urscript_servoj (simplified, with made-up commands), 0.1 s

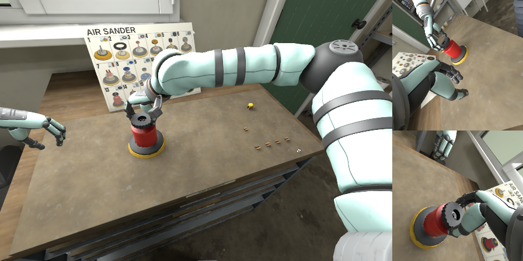R joints 107 55 -86 103 94 -53 48, 561 -32 131, 2 3 -100, 71 71 3, 53, tips 5 8 104, 22 73 106, 5 74 105. L joints 71 66 -43 93 133 -87 -16, 549 199 121, 0 0 -100, -17 98 0, 24, tips 13 -21 105, 20 -58 105, 6 -57 105. Torso joints 165. Base. Head -21 36. Camera 194 -32 477, 60 -29 -74, -35 -93 8
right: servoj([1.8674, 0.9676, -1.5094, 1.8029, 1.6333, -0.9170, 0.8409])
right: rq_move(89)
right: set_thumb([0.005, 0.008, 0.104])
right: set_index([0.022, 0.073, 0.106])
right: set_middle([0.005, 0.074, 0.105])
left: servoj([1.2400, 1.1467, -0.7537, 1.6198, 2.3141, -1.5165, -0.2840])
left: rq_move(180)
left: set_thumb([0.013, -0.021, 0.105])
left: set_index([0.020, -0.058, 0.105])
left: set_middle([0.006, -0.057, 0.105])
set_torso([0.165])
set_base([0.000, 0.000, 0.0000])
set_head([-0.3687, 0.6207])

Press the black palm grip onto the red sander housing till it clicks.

right: servoj([1.8672, 0.9701, -1.5111, 1.8157, 1.6229, -0.9171, 0.8552])
right: rq_move(135)
right: set_thumb([0.009, 0.029, 0.102])
right: set_index([0.021, 0.064, 0.106])
right: set_middle([0.005, 0.062, 0.103])
left: servoj([1.2401, 1.1474, -0.7534, 1.6209, 2.3143, -1.5165, -0.2834])
left: rq_move(181)
left: set_thumb([0.013, -0.021, 0.104])
left: set_index([0.020, -0.057, 0.105])
set_base([0.000, 0.000, 0.0003])
